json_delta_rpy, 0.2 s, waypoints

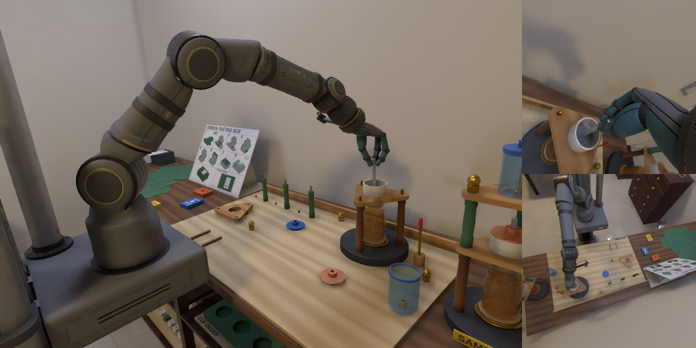R 621 -193 258, 9 -5 -99, 88 -47 10, 1, tips 13 32 104, 18 44 105, 3 46 105. Base. Camera -94 -618 492, 60 74 -30, 76 -65 -8

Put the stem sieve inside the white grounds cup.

{"arm": {"position": {"x": -0.3, "y": -0.7, "z": -7.8}, "rotation": {"roll": 0.2, "pitch": -0.1, "yaw": 0.0}, "grip": 0.00, "thumb": {"thumb_x": 0.0, "thumb_y": 2.9, "thumb_z": -1.1}, "index": {"index_x": -0.1, "index_y": -1.0, "index_z": -0.3}, "middle": {"middle_x": 0.1, "middle_y": -1.6, "middle_z": -0.8}}, "base": {"forward": 0.0, "left": 0.1, "turn_left": 0.0}}
